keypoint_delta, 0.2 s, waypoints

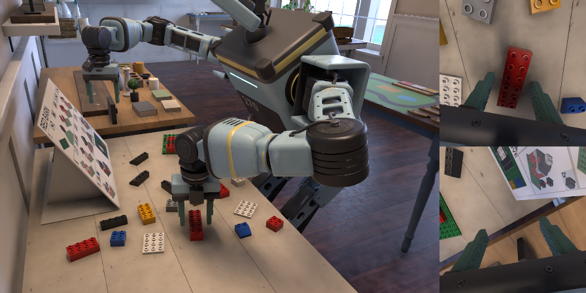R -394 383 1137, 0 100 0, -99 0 -10, 77. L -45 533 675, 0 100 0, 99 0 12, 54. Base. Camera 561, 1 44 90, 100 -3 0

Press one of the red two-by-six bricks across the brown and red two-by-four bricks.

R500500500 L500510500500500500500500500
